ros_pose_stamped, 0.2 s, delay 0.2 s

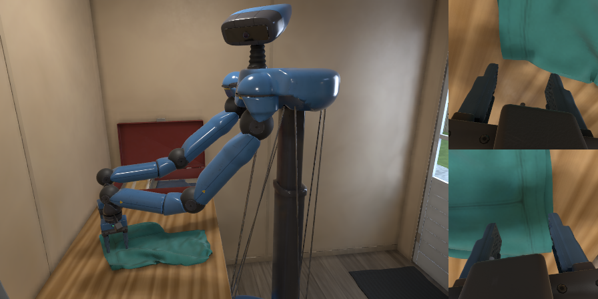R 669 -56 120, 0 0 -100, 91 42 0, 58. L 614 99 103, -1 0 -100, -97 -25 1, 58. Base. Camera 297 1166 785, -11 -96 -27, -99 12 -2
right_pose: {position: {x: 0.6689, y: -0.0556, z: 0.1203}, orientation: {x: -0.539, y: -0.842, z: 0.000, w: 0.000}}
right_gripper: {position: 0.0580}
left_pose: {position: {x: 0.6142, y: 0.0994, z: 0.1025}, orientation: {x: 0.791, y: -0.611, z: -0.002, w: 0.002}}
left_gripper: {position: 0.0578}
base: {forward: 0.0000, left: 0.0000, turn_left: 0.000}

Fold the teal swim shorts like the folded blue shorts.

right_pose: {position: {x: 0.6685, y: -0.0558, z: 0.0818}, orientation: {x: -0.539, y: -0.842, z: 0.000, w: 0.001}}
left_pose: {position: {x: 0.6141, y: 0.0997, z: 0.0640}, orientation: {x: 0.791, y: -0.611, z: -0.002, w: 0.002}}
